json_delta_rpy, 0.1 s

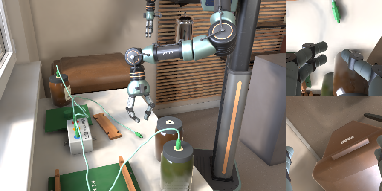R 428 -366 255, 0 0 -100, 0 100 0, 126, tips 0 -75 146, 12 74 147, -12 74 147. L 329 545 109, -14 26 -96, -85 -53 -2, 21, tips 0 20 146, 12 -19 147, -12 -19 147. Base. Camera 181 1397 604, 15 -89 -42, -99 -17 1

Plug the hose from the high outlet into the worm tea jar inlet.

{"left": {"position": {"x": 3.7, "y": -5.6, "z": -10.1}, "rotation": {"roll": -2.9, "pitch": -2.2, "yaw": 4.4}}}
